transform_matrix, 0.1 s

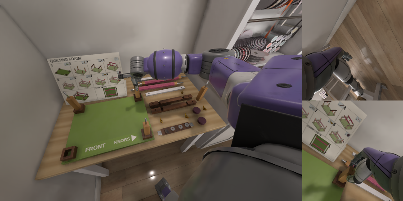R 571 -287 894, 0 0 -100, 90 -43 0, 28, tips 14 22 125, 23 65 125, 6 65 126, -11 43 55. L -196 246 483, -65 -65 -40, 31 -70 64, 96, tips 15 12 123, 21 -106 124, 4 -106 125, -13 -107 122. Base. Head -40 50. Camera 141 -50 1323, 49 -42 -76, -64 -76 0
right matrix: 0.434 0.901 0.002 0.571 0.901 -0.434 0.000 -0.287 0.001 0.002 -1.000 0.894; gripper: 0.028; thumb: 0.014 0.022 0.125; index: 0.023 0.065 0.125; middle: 0.006 0.065 0.126; ring: -0.011 0.043 0.055
left matrix: 0.696 0.314 -0.646 -0.196 -0.291 -0.699 -0.653 0.246 -0.657 0.642 -0.395 0.483; gripper: 0.096; thumb: 0.015 0.012 0.123; index: 0.021 -0.106 0.124; middle: 0.004 -0.106 0.125; ring: -0.013 -0.107 0.122
base: 0.000 0.000 0.000
head: -0.700 0.868

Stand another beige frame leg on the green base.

right matrix: 0.434 0.901 0.004 0.567 0.901 -0.434 0.000 -0.292 0.002 0.003 -1.000 0.935; gripper: 0.039; thumb: 0.014 0.016 0.125; index: 0.023 0.073 0.125; middle: 0.006 0.074 0.126; ring: -0.011 0.042 0.058
left matrix: 0.696 0.312 -0.647 -0.195 -0.292 -0.700 -0.652 0.246 -0.656 0.643 -0.396 0.483
